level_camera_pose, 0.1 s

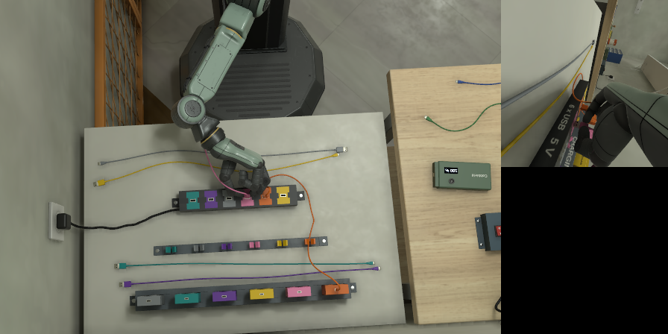R -3 1369 197, 8 44 -89, 100 -5 6, 2, tips 23 42 129, 24 70 131, 8 54 76, -13 51 68. Base. Camera 2269, 0 98 20, 100 0 0
R499842299508544411600495506002t500500500i500500500m500500500r500500500 B500500500

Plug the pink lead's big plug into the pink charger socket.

R499843299507544410600496506000t500504498i501495498
